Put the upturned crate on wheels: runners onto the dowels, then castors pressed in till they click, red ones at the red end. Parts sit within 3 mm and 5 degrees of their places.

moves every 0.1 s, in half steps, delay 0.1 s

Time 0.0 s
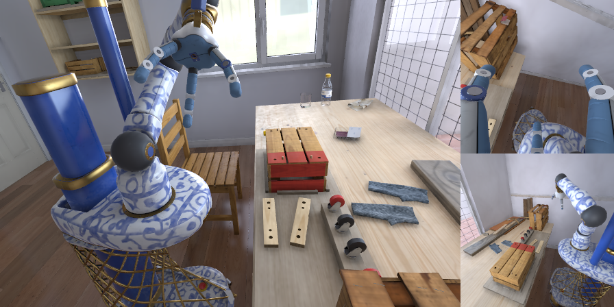C528 R478524351490563423404513524142t500418647i571541647m429541647e445518462

hold
R499500506t500506500i495497500m505497500
R497500519t500512500i490494500m510494500
R497500519i490494500m510494500
Rt500509499i491495499m509495499
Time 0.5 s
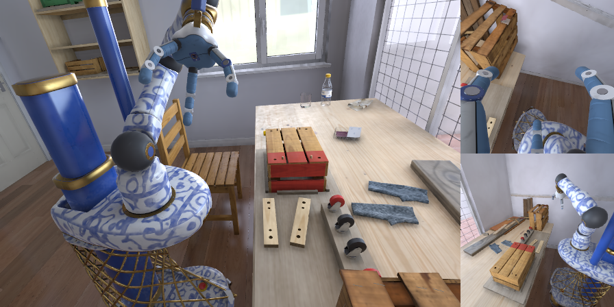C528 R477524354490563423404513523127t500428647i562536647m438536647e444520464

R500500500t500506500i491495500m509495500
Rt500505500i490495500m510495500
Rt500506500i490494500m510494500
Rt500507500i490494500m510494500
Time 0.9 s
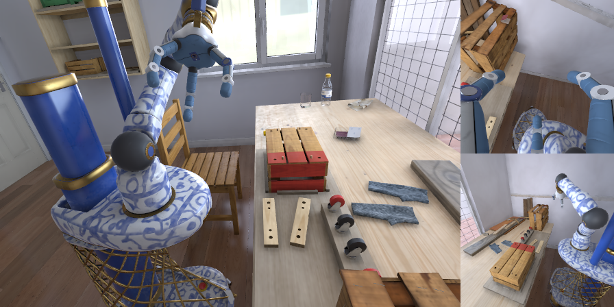C528 R477524355490563423404513524106t500436647i551530647m449530647e443520464

Rt500508500i490494500m510494500 B499501500
Rt500508500i491495500m509495500 B498505500
Rt500508500i496498500m504498500 B495511500
Rt500508500i496498500m504498500 B492517500
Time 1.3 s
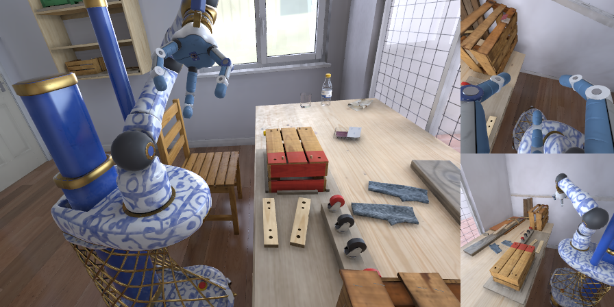C528 R477524356490563423404513524084t500445647i541524647m459524647e443520466

Rt500509500 B489522500
Rt500501500i494496499m506496499 B487526500
Rt500515498i477487494m523487494 B486530500
Rt500503500i501500500m499500500 B484534501
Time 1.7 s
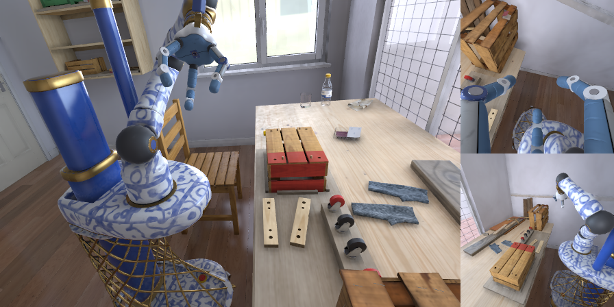C528 R476524369490563423404513524067t500453647i534520646m466520646e442520478

Ri505503501m495503501 B483536501
B482536500
B482537500
B483535500
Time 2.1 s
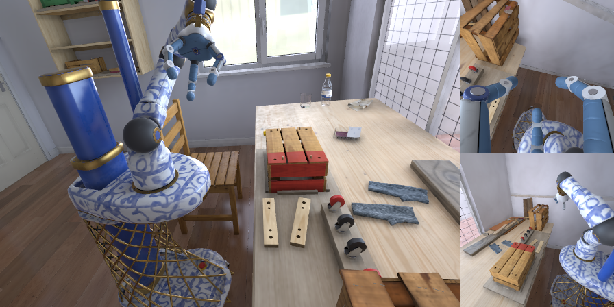C528 R474524386490563423404513523072t500455647i538522647m462522647e440520496

B485533500
B486530500
B487527501
B489522501
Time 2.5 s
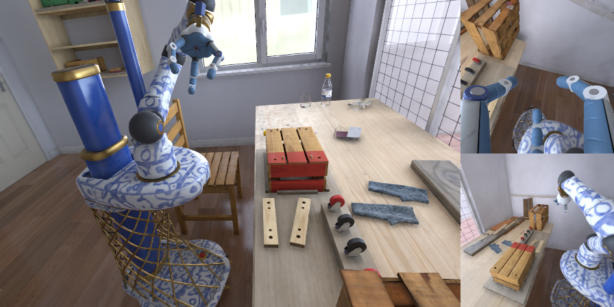C528 R473524401490563423404513523073t500455647i538522647m462522647e439520510

B492516500
B495511500
hold
hold
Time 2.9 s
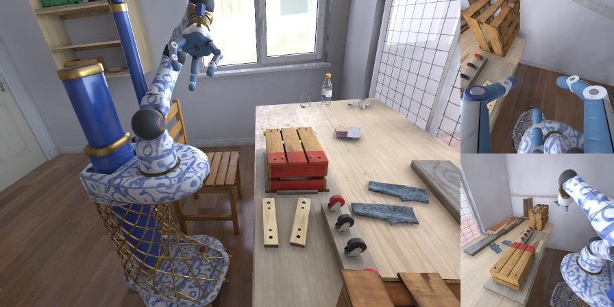C528 R472524407490563423404513523073t500455647i538522647m462522647e438520516

hold
hold
hold
hold
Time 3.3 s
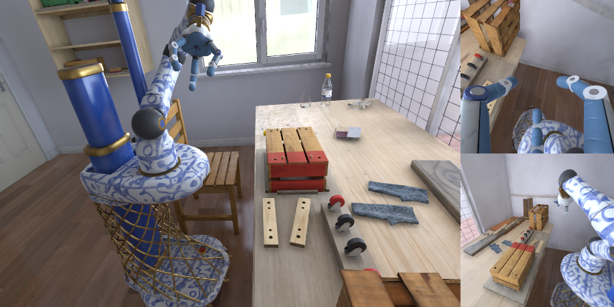C528 R472524406490563423404513523073t500455647i538522647m462522647e438520516

hold
R500500498
R499500494503496504500
R498502488506492509500
R497504482509488515500
R498506476512482520500
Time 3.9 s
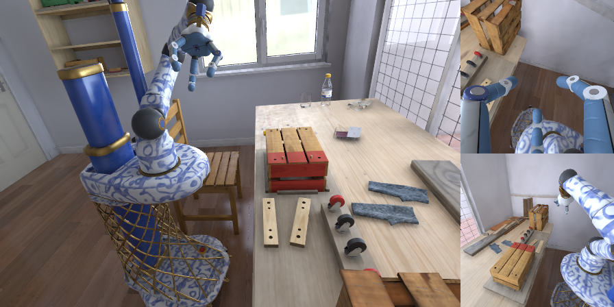C528 R472524405490565425402508520073t500455647i538522647m462522647e437516513

R499508470514476524500e475450462
R499512462515470530500e471440450
R502518455518466533500e471436442
R506524452521460537500e473434430
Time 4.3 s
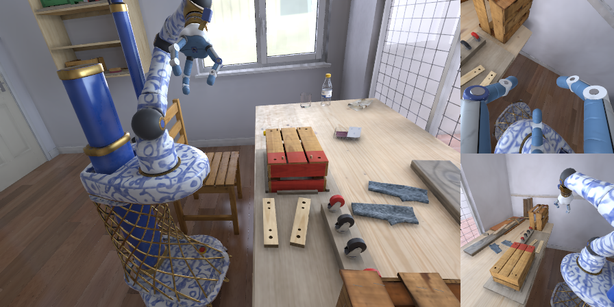C528 R472527398490571430401487500073t500455647i538522647m462522647e431504503

R511532447523452539500e471434416
R515540445523446541500e473438405
R520550444526440542500e477440392
R529560444526434542500e481448382
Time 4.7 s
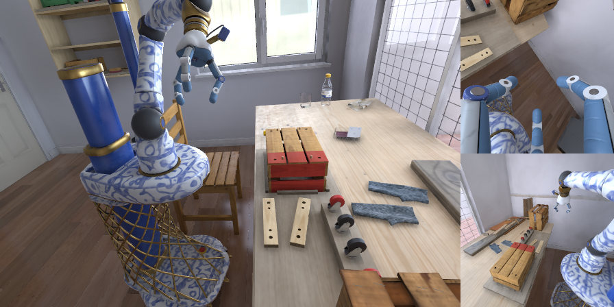C528 R474535387492580441416463461073t500455647i538522647m462522647e426490483

R535570447526430542500e487458372
R542580452525426540500e497468367
R550590459525420538500
R555600468527418536500
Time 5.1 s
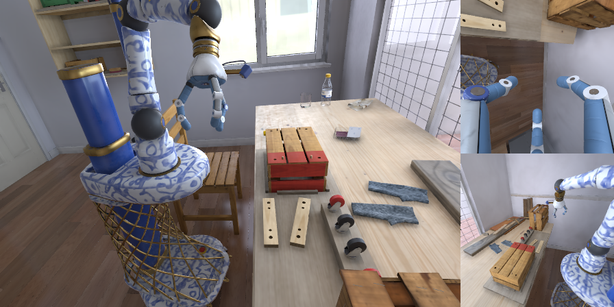C528 R482551377494589454463455419073t500455647i538522647m462522647e425483453

R559606477526418532500
R561612487525416528500
R561614501522416522500
R559614512522418520500
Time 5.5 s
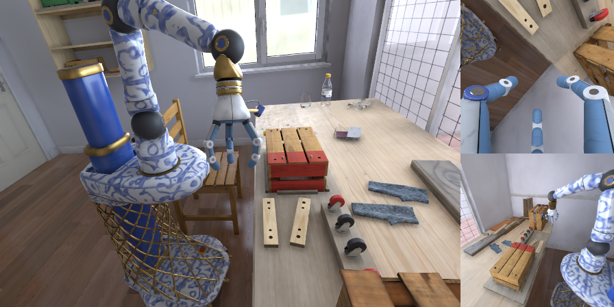C528 R495574373496595469528471408073t500455647i538522647m462522647e430487424

R559614522523420516500
R554610531522426512500
R547604538520432509500
R542596541518436507500e538562428
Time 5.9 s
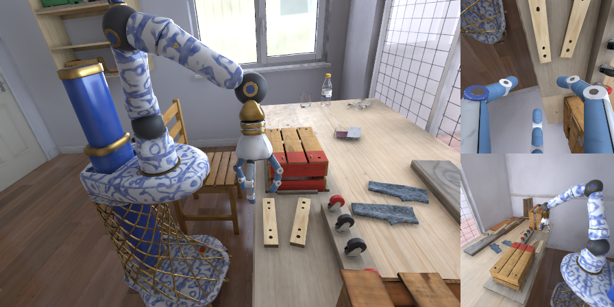C528 R507598379499599484577490436073t500455647i538522647m462522647e440499403

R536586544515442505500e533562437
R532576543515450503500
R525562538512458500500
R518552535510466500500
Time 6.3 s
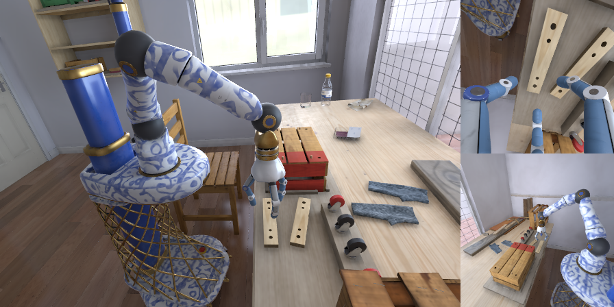C528 R515616388499600495596499472073t500455647i538522647m462522647e447511392

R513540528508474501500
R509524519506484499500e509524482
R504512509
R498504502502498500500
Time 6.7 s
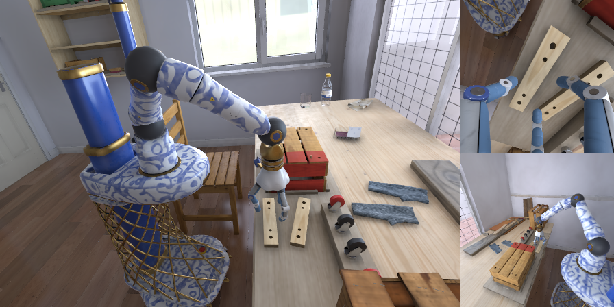C528 R517624393500600500599500488073t500455647i538522647m462522647e450516389

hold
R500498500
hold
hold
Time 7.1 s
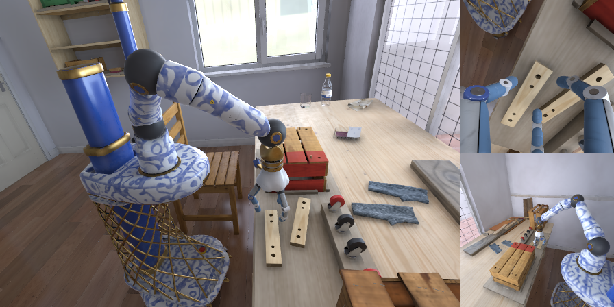C528 R517624394500600500599500489073t500455647i538522647m462522647e450516389

hold
R498500480
R497502458
R498506441
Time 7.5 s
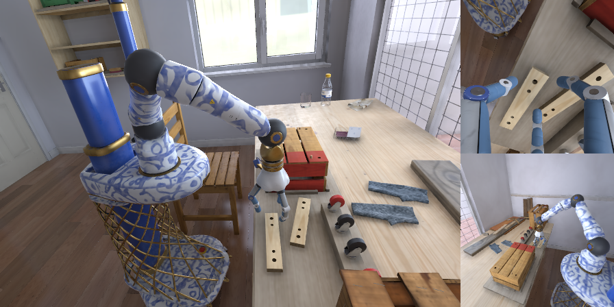C528 R517624391500600500599500489073t500455647i538522647m462522647e449517387

R497508438
R498508441
R497508452e493522481
R498512468
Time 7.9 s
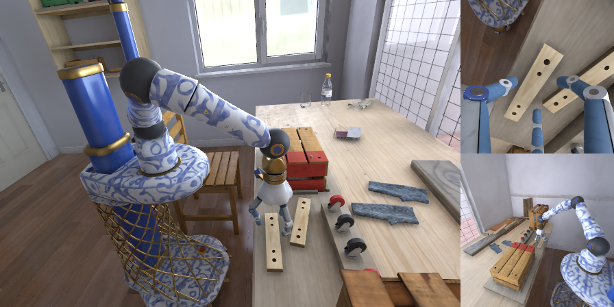C528 R517625378500600501599500489073t500455647i538522647m462522647e447522383

R499514482
R499510492
hold
hold
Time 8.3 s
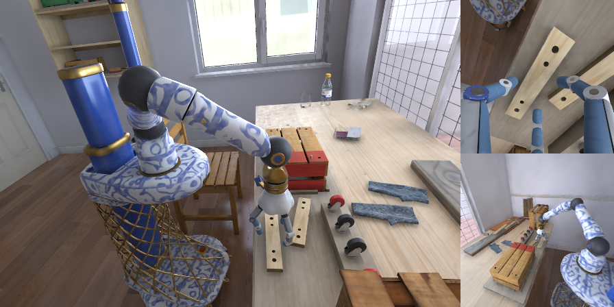C528 R516628375500600500599500489073t500455647i538522647m462522647e447524382

hold
R502500502
R502504502500502500500
R502506502
R502508500
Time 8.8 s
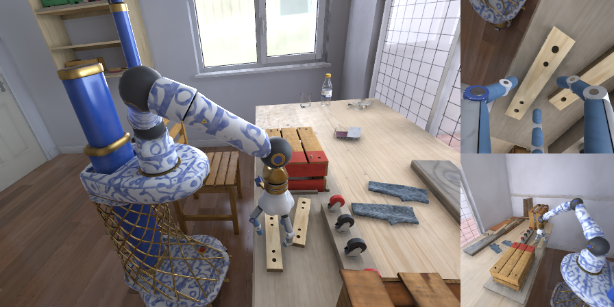C528 R517629375500600500599500488073t500455647i538522647m462522647e447524382

R500508500
R500510500
R500510500
R500510500
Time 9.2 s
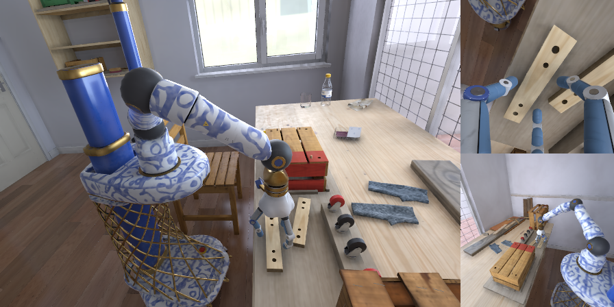C528 R517631375500600500599500488073t500455647i538522647m462522647e448525382

R500508500
R500508500
R500510500
R498510500
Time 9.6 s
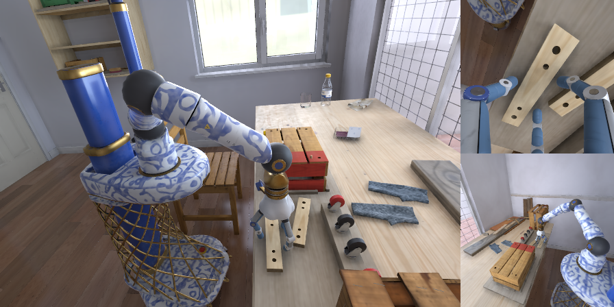C528 R517633375500600500599500488073t500455647i538522647m462522647e449526381

R500510500
R500510500
R500510500
R500498500
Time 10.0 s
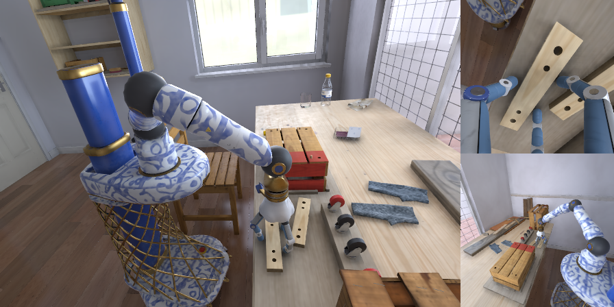C528 R517634375501600500599499488073t500455647i538522646m462522647e449527381

R500498500i501501501
hold
hold
hold
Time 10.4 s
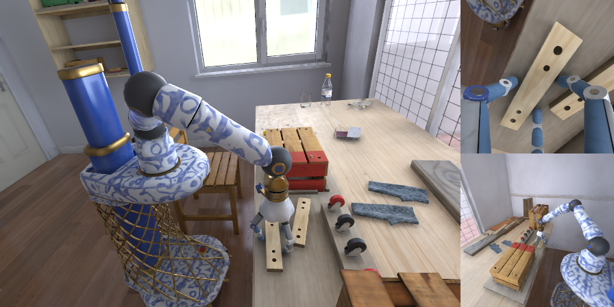C528 R517634375500600500599500488074t500455647i539523647m461523647e449527381

hold
Rt500505500i496497500m504497500
hold
Rt500505500i496497500m504497500
Rt500505500i495497500m505498500
Rt500505500i495498500m505498500
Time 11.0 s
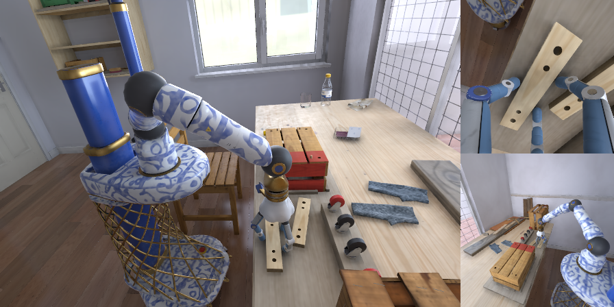C528 R517634375500600500599500488065t500460647i536520647m465520647e449527381

Rt500505500i495497500m505498500
Rt500505500i495497500m505497500
Rt500501500i495497500m504497500
Ri499500500m504497500
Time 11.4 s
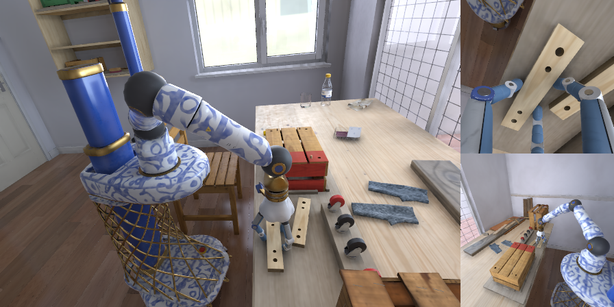C528 R517634375500600500599500488055t500465647i531518647m470518647e449527381

Rm505496500
Rt500502499i498499499m501498499
Rt500506498i494496498m504497498
Rt500510498i489493497m507495497
Rt500511497i489492496m510493496
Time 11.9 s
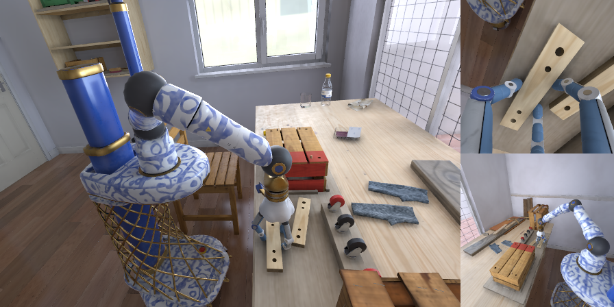C528 R517634375500600500599500488051t500464647i528517646m473517646e449527381

R500494500t500511497i492493497
R500486500t500511497i496493498m506492497
R500468500m503492498
R500450500i498492499
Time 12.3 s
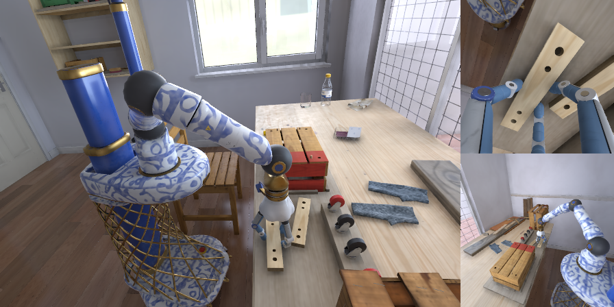C528 R517632375500600500599500488045t500465647i523516645m478516645e448525382

R500428500500496500500
R500408500500488500500e474464515
R503396508500478502500m502491498e473464517
R507394519502472502500e482464522
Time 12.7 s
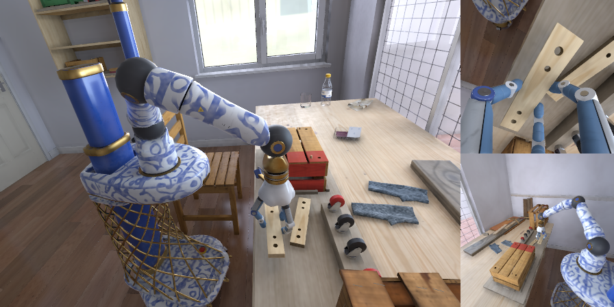C528 R517615375501600500600499494045t500465647i524516645m478516645e443517385

R515402540502466502500e490466526
R525418563500462500500t500511497i494494497m506494498e503472526
R533438582500462500500
R535460591500462502500
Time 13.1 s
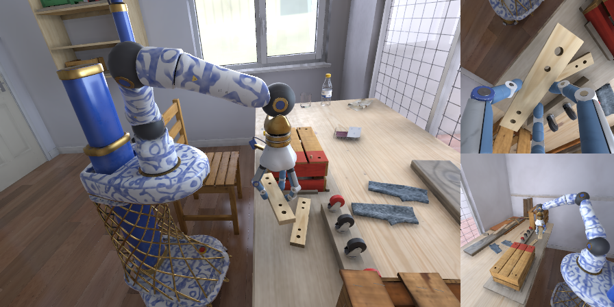C528 R521596385501600500598499520044t500465647i523516645m478516645e443510391

R535476595502462502500
R538488597502460500500e537504516
R537496595502460500500e541510515
R535498593500462500500e546512518
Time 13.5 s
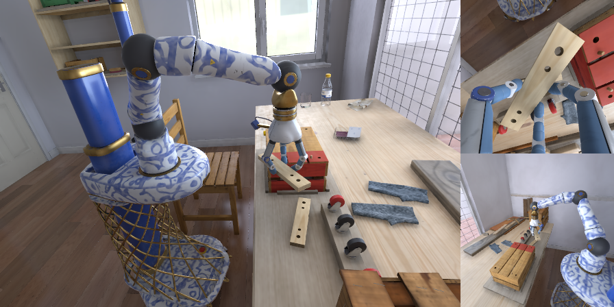C528 R529591406500600501588500548043t500465647i522516645m479516645e451510396

R535498591500462500500
R535498591502462500500
R537498593502460500500
R537498593500462500500i497494498m503493498
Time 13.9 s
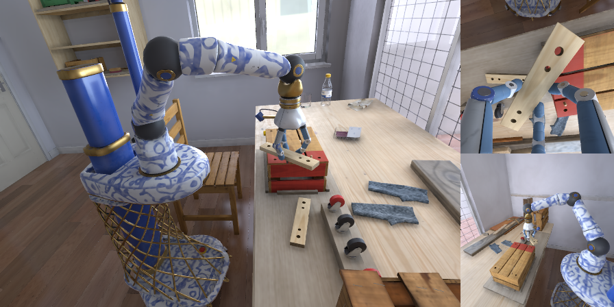C528 R536591426499600501571500571043t500465647i522516645m479516645e462513401

R535498595500462500500e555522533
R536498599502460498500e557526537
R538500601502460498500e559526544
R539500603500462500500e558526555
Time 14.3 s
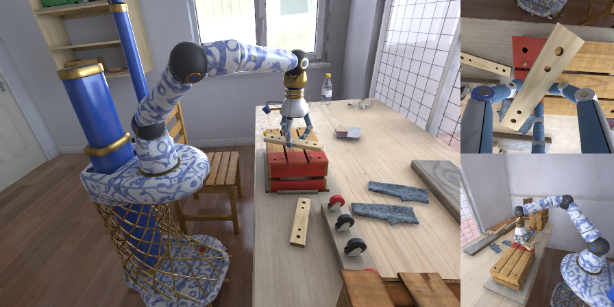C528 R544590446499600501547499588043t500465647i522516645m479516645e475518410

R538500601500464500500e558528561
R536500597500468498500i497493499m503492498e552530564
R532502590502472498500
R528504578502476500500
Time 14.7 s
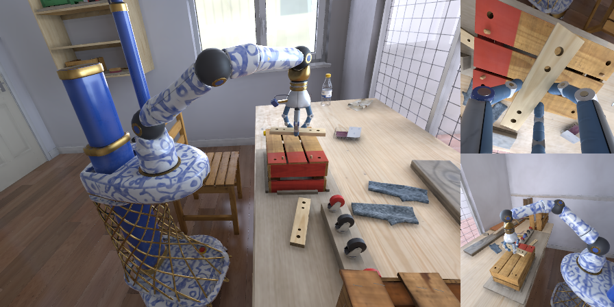C528 R552591468499600501523500597043t500465647i522516645m479516645e487525424

R523508559500482500500
R516512542500490498500i496494498m504494498
R508510523500496498500
R504504509
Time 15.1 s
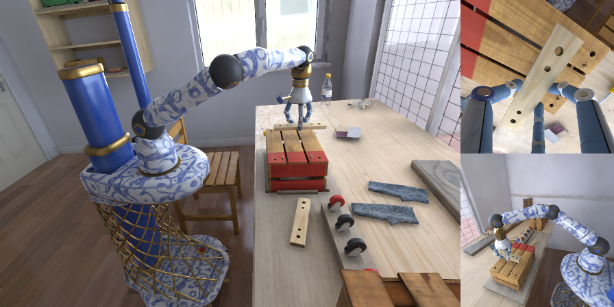C528 R557593480499600501511499599043t500465647i522516645m479516645e491528432

hold
hold
hold
R491500520
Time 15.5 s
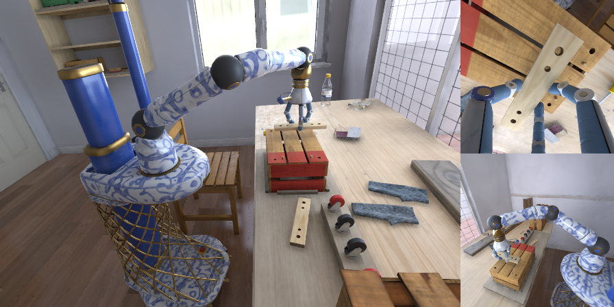C528 R557593480499600501511499599043t500465647i521516645m479516645e491528432

R483504544
R476506559500498498500
R475506563
R478510557
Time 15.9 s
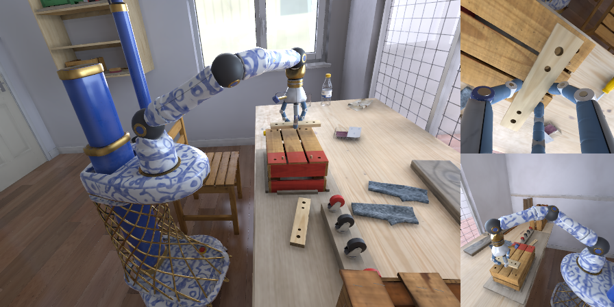C528 R553594491500600500510500599043t500465647i521516645m479516645e492527437

R483514544
R488516526e508512509
R494516511
R498510502
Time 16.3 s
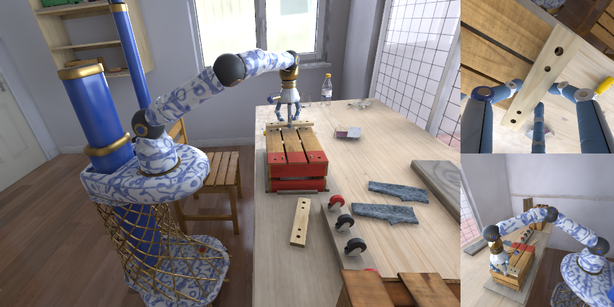C528 R550598498500600500510500599043t500465647i521516645m479516645e493529440

R500502500
hold
R500500500
hold
R500502500498500502500
R500504502
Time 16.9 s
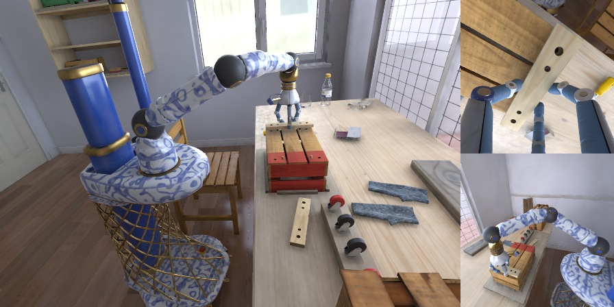C528 R550598498500600500510500599043t500465647i521516645m479516645e493530441

R500508502
R498508500
R498508498
R500508498
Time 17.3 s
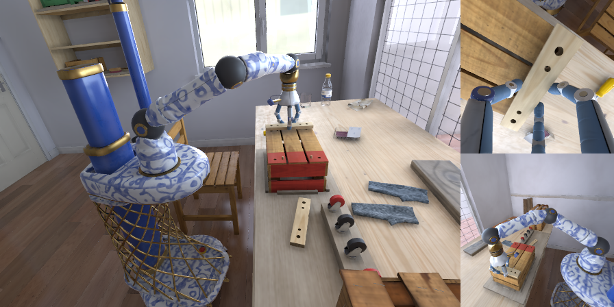C528 R550600498499600500510500599043t500465647i521516645m479516645e494530441

R500508500
R500508500
R500508500
R500508500
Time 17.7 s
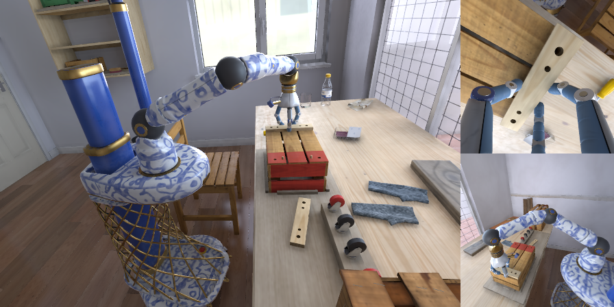C528 R550602498499600500510500599043t500465647i521516645m479516645e494531441

hold
R500500500
hold
hold
R500500500
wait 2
Rt500510498i497494498
Rt500504499i498498499m502497499
Rt500499500i501500500m499500500
Ri501501500m499501500
Rt500499500i502501500m498501500
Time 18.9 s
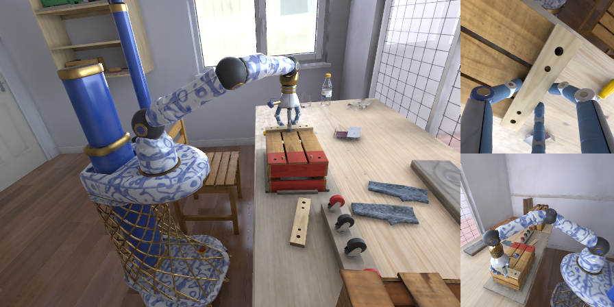C528 R550602498499600500510500599046t500463647i522517645m479517645e494531441

Rt500498500i503501500m497501500
Rt500496500i504502500m496502500
Rt500494500i509503501m490503501
Ri509502501m490502501
Rt500498500i508501501m491501501
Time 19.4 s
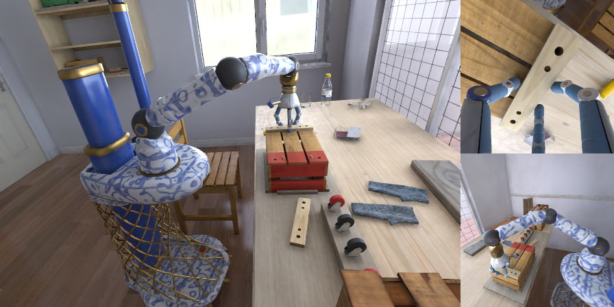C528 R550602498499600500510500599059t500458647i529520646m471519646e494531441

Rt500501500i505501501m495501501
R500482500t500501500i505501501m496501501
R500458500500498500500
R497440482500490500500t500497500i505502500m495502500
